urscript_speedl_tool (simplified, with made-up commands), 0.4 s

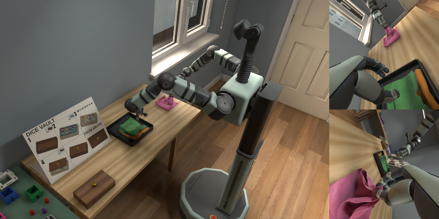R 134 1110 1589, -44 88 -15, -38 -33 -86, 0, tips 14 35 103, 20 46 104, 4 45 104, -8 36 47. L -75 1052 1255, 2 100 8, -26 9 -96, 40, tips 13 -13 104, 20 -66 105, 5 -66 105, -9 -33 55. Base. Camera 1194, 5 62 79, 100 -8 0

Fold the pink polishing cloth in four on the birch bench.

right: speedl(in_tool([-0.013, 0.009, -0.001, -0.04, -0.07, -0.10]), a=5)
right: rq_move(255)
right: set_thumb([0.000, 0.000, 0.000])
right: set_index([0.000, 0.000, 0.000])
right: set_middle([0.000, 0.000, 0.000])
right: set_ring([0.000, 0.000, 0.000])
left: speedl(in_tool([0.000, 0.000, 0.000, 0.00, 0.00, 0.00]), a=5)
left: rq_move(128)
left: set_thumb([0.000, 0.000, 0.000])
left: set_index([0.000, 0.000, 0.000])
left: set_middle([0.000, 0.000, 0.000])
left: set_ring([0.000, 0.000, 0.000])
set_base([0.000, 0.000, 0.000])
